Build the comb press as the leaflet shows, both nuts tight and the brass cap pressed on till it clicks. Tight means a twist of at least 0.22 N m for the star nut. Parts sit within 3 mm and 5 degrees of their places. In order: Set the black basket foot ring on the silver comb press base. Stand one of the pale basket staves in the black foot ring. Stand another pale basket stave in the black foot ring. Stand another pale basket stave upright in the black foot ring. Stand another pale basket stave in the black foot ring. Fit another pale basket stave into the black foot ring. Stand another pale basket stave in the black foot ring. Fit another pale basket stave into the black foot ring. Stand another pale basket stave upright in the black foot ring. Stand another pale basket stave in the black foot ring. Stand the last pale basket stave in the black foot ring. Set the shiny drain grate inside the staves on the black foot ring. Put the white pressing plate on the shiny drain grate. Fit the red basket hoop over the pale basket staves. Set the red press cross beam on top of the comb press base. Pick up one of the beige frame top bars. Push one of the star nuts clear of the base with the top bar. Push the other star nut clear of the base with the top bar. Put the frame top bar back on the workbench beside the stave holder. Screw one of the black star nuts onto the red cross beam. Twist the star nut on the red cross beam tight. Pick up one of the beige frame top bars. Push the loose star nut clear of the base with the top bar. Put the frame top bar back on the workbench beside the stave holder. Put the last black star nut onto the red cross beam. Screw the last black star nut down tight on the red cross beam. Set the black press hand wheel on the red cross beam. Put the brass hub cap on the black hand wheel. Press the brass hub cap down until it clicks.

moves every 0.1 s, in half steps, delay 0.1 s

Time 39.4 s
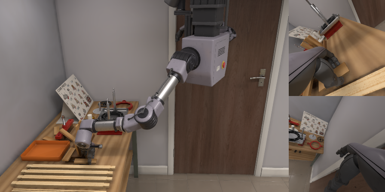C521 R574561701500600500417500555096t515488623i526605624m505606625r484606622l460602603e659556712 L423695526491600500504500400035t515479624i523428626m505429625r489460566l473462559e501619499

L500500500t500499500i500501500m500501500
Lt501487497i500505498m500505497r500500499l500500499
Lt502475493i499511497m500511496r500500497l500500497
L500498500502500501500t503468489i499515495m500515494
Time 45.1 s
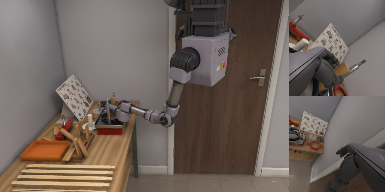C521 R574561701500600500417500555096t515488623i526605624m505606625r484606622l460602603e659556712 L441661652505500600600502495030t515476624i522431625m505432625r488457556l472460551e532650560

L500512500
L500512500
L502512501
L502512501
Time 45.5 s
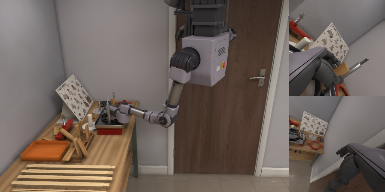C521 R574561701500600500417500555096t515488623i526605624m505606625r484606622l460602603e659556712 L441664652505500600600502495030t515476624i522431625m505432625r488457556l472460551e531650560

L500512500
L501500498
hold
hold
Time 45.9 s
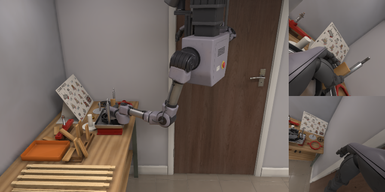C521 R574561701500600500417500555096t515488623i526605624m505606625r484606622l460602603e659556712 L441665652505500600600502495030t516476624i522431625m505432625r488457556l472460551e530650559

hold
L500500500
hold
Lt502479494i499511497m500510497
L498498499t500495499i500503499m500502499
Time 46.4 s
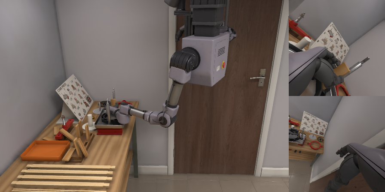C521 R574561701500600500417500555096t515488623i526605624m505606625r484606622l460602603e659556712 L441664652505500600600502495030t515476624i522431625m505432625r488457556l472460551e531650560

Lt500501500i500499500m500499500
hold
Lt501500500i500499500m500499500
Li500499500
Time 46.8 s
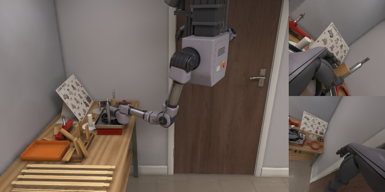C521 R574561701500600500417500555096t515488623i526605624m505606625r484606622l460602603e659556712 L441664651505500600600502495034t515479624i523430626m505430625r488457556l472460551e531650560

L500496500t500503500i500496500m500497500
L500488500t500506500i501493500m500493500r500502504l500501503
L502478501t499509500i501491500m500491500r500503506l500501504
L504460505498500503500t500509500i501491500m500490500r500503507l500501504
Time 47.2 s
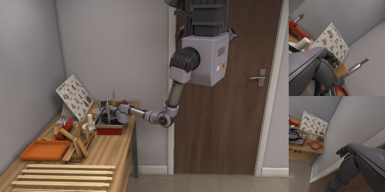C521 R574561701500600500417500555096t515488623i526605624m505606625r484606622l460602603e659556712 L441663651505500600600502495044t515483625i523424626m505425626r488458558l472460552e531650560

L502444511491502508500r500501506l500501505
L498426519484502518500t500503500
L496420519476502525500l500501504
L488416509467500527500r500500501
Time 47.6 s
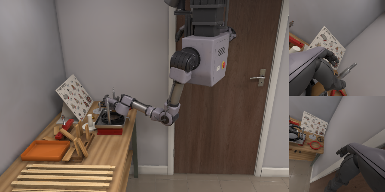C521 R574561701500600500417500555096t515488623i526605624m505606625r484606622l460602603e659556712 L441650654506509599599510493058t515490625i524417626m505417625r489460565l473462558e534650564

L476418489461498525500r500500501
L461430463456498522500t500499500
L449448439454498515500
L443472419454500508500
